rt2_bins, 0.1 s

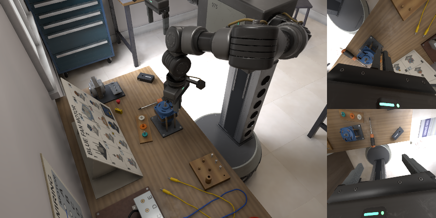R 356 -150 375, 0 0 -100, 0 -100 0, 110. L 464 147 206, 0 0 -100, 89 45 0, 8. Base. Camera 819 681 895, -33 -59 -74, -85 53 -5

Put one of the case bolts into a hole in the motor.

0 128 128 128 128 128 128 0 132 110 128 129 128 134 238 128 128 128
